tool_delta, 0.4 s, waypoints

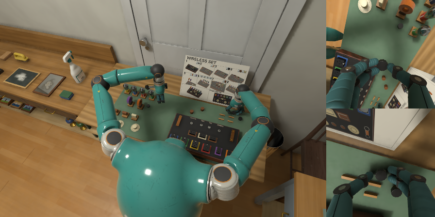R 390 1087 686, 1 100 0, 100 -1 -2, 32, tips 0 -25 146, 12 24 147, -12 24 147. L -83 897 687, 0 100 0, 2 0 100, 16, tips 0 23 145, 12 -13 145, -12 -9 147. Base. Camera 1118, -7 82 56, 100 8 0

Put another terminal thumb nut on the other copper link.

R500500500500500500483t500508500i500490500m500490500 L451480508500500469485t500489497i500501500m500513495 B500500500
